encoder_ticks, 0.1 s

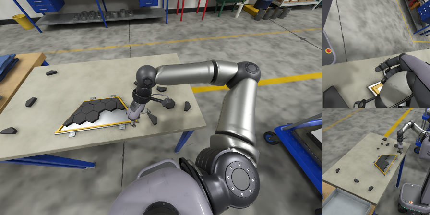R joints 105 49 85 125 -62 -67 -38, 333 -19 52, 6 -15 -99, -34 93 -16, 45, tips 13 0 104, 13 78 106, 6 37 62, -8 34 55. Torso joints 674. Base. Head -21 58. Camera 112 -27 473, 50 -19 -85, -36 -93 0
3244,2607,3011,3469,1348,1287,1612,45,13,0,104,13,78,106,6,37,62,-8,34,55,674,0,0,2048,1811,2707

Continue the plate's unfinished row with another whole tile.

3244,2606,3011,3466,1349,1286,1610,45,12,1,104,13,78,106,6,37,62,-8,33,54,674,-6,-1,2033,1812,2706
